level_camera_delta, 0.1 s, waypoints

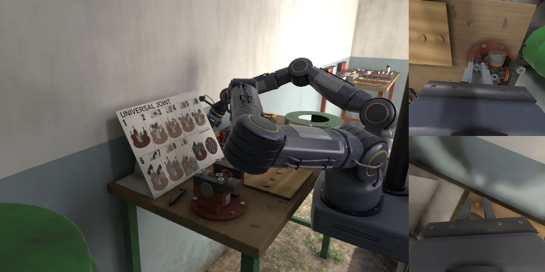R -17 475 1353, -56 83 5, 9 0 100, 27. L 109 395 859, 0 100 0, -58 1 -82, 16. Base. Camera 1375, 0 34 94, 100 -1 0

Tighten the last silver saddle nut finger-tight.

R500500499 L500500500499499500493 B500500500
